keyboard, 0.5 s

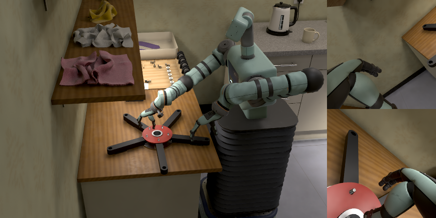R -86 1044 1481, 3 100 1, -96 3 28, 57, tips 13 4 105, 18 74 105, 4 73 105. L 155 812 1091, 0 100 0, 96 0 28, 81, tips 13 10 103, 18 -89 104, 3 -90 105. Base. Camera 1123, 0 54 84, 100 0 0

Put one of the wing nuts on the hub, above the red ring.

R> r20 index 0 1 0
